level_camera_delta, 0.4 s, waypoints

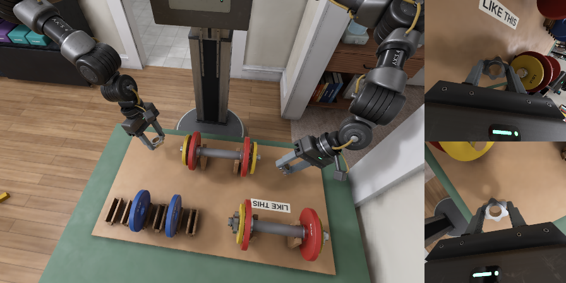R -197 614 417, 31 93 -20, -45 -4 -89, 50. L 223 606 312, -61 79 -4, -79 -60 5, 50. Camera 1500, -1 83 56, 100 1 0

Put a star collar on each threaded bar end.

R517495490482472487490 L471492508510501535490
